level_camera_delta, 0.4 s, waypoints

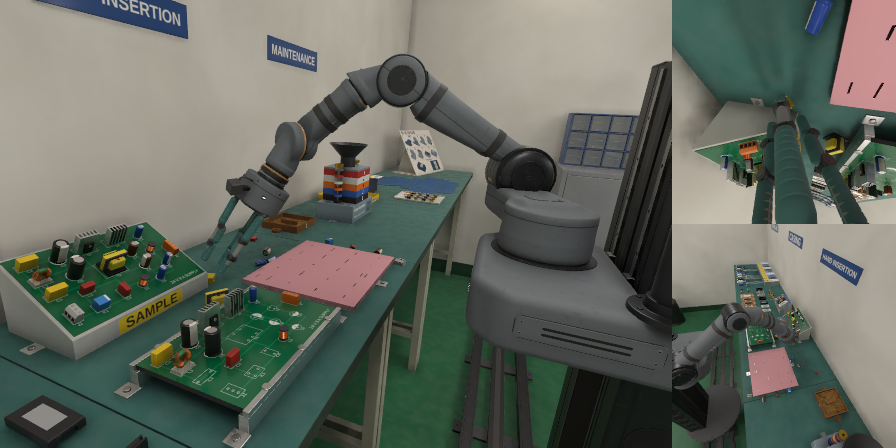R -233 310 744, -52 84 -17, 82 55 18, 37. Base. Camera 353, 1 28 96, 100 -5 0

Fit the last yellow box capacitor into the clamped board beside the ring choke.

R487507496510514466500 B500500500
